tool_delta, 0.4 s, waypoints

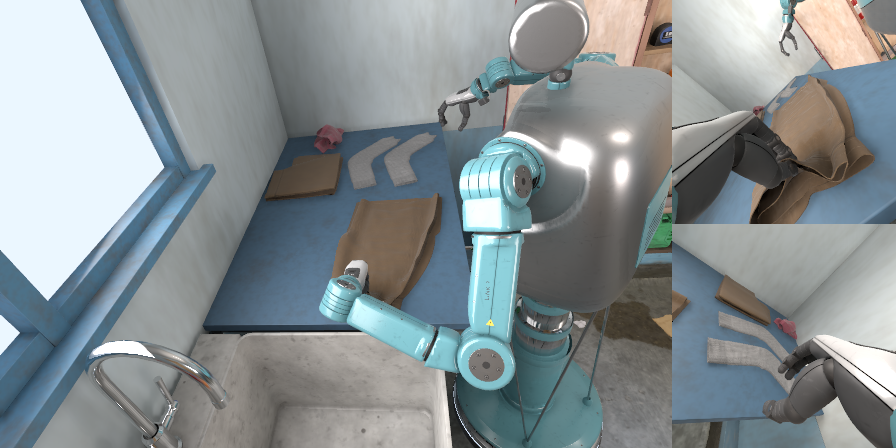R 287 611 1243, -14 98 11, -77 -18 62, 45, tips 15 17 124, 21 77 125, 4 77 125. L -58 739 681, 4 94 33, -13 33 -94, 0, tips 15 -36 124, 21 -47 124, 4 -46 125. Base. Camera 1634, -11 61 79, 99 17 0

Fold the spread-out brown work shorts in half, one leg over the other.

R500500500t500500500i500500500m500500500 L500513514505500500500t505462480i496524486m501512493 B500500500
